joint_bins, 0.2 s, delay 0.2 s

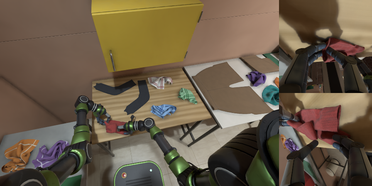R joints -21 -10 90 80 -56 87, 400 70 811, 12 58 -81, -16 -79 -59, 37, tips 0 -28 146, 12 26 147, -12 26 147. L joints 10 18 65 50 -106 95, 487 188 807, -36 -20 -91, 8 -98 18, 0, tips 0 9 143, 12 -7 145, -12 -8 145. Torso joints 682. Base. Head -9 54. Camera 105 -10 1678, 57 -9 -81, -15 -99 0

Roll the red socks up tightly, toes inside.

128 128 128 128 128 128 78 128 128 128 128 128 128 128 128 128 128 126 131 128 127 129 0 128 128 128 128 128 128 128 128 128 128 128 128 128 128 128
